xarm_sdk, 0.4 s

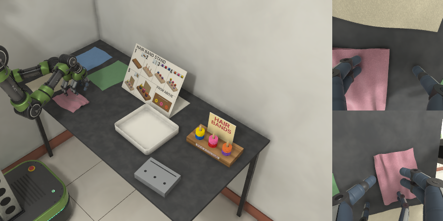R 529 -99 872, -15 1 -99, -99 6 15, 45, tips 0 -31 145, 12 31 146, -12 31 146. L 551 28 801, 3 -1 -100, 100 -2 3, 100, tips 0 58 146, 12 -58 147, -12 -59 147. Base. Camera -278 -1570 2214, 53 50 -69, 69 -73 0
right.set_servo_cartesian([528.8, -98.8, 872.2, 171.2, 0.0, -93.6])
right.set_gripper_position(305)
right.move_thumb(0.0, -31.1, 144.8)
right.move_index(11.5, 31.0, 146.1)
right.move_middle(-11.5, 31.4, 146.0)
left.set_servo_cartesian([551.0, 28.0, 801.2, 178.4, 0.3, 88.9])
left.set_gripper_position(671)
left.move_thumb(0.0, 58.1, 146.0)
left.move_index(11.5, -58.4, 147.1)
left.move_middle(-11.5, -58.8, 147.2)
base.move(0.0, 0.0, 0.0)

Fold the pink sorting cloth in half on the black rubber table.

right.set_servo_cartesian([538.2, -97.9, 837.8, 174.1, -0.1, -92.8])
right.set_gripper_position(230)
right.move_thumb(0.0, -25.8, 145.7)
right.move_index(11.5, 25.3, 147.0)
right.move_middle(-11.5, 26.1, 147.0)
left.set_servo_cartesian([543.6, 27.4, 800.9, 179.3, 0.3, 88.9])
left.set_gripper_position(582)
left.move_thumb(0.0, 50.8, 145.5)
left.move_index(11.5, -51.3, 146.6)
left.move_middle(-11.5, -51.9, 146.7)
base.move(-0.1, 0.1, 0.0)
